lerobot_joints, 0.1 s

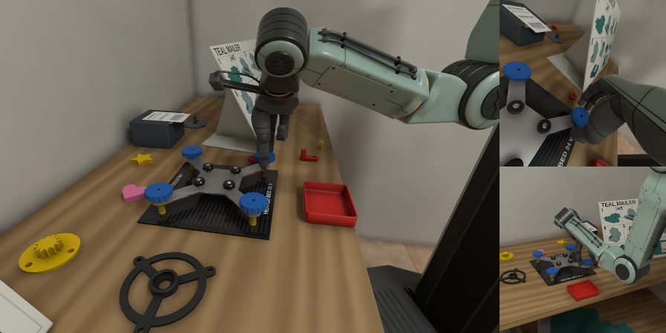R joints 2 6 102 -40 -113 88, 484 -142 62, 0 0 -100, -27 -96 0, 51, tips 19 21 149, 30 91 150, 9 91 150, -13 49 79. Torso joints 664. Camera 611 375 317, -16 -86 -48, -99 17 2
{"j1.pos": 2.5, "j2.pos": 6.4, "j3.pos": 102.3, "j4.pos": -39.5, "j5.pos": -112.6, "j6.pos": 88.4, "grip.pos": 44, "thumb_x.pos": 19.4, "thumb_y.pos": 20.8, "thumb_z.pos": 148.9, "index_x.pos": 30.5, "index_y.pos": 91.1, "index_z.pos": 149.9, "middle_x.pos": 8.7, "middle_y.pos": 91.0, "middle_z.pos": 149.7, "ring_x.pos": -13.4, "ring_y.pos": 48.8, "ring_z.pos": 79.5, "t1.pos": 664.0}

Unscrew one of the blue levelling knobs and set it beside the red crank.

{"j1.pos": 2.5, "j2.pos": 6.4, "j3.pos": 102.2, "j4.pos": -39.5, "j5.pos": -112.5, "j6.pos": 88.4, "grip.pos": 44, "thumb_x.pos": 19.4, "thumb_y.pos": 20.5, "thumb_z.pos": 148.9, "index_x.pos": 31.1, "index_y.pos": 91.9, "index_z.pos": 149.7, "middle_x.pos": 8.6, "middle_y.pos": 91.1, "middle_z.pos": 149.7, "ring_x.pos": -13.5, "ring_y.pos": 49.1, "ring_z.pos": 78.9, "t1.pos": 664.0}
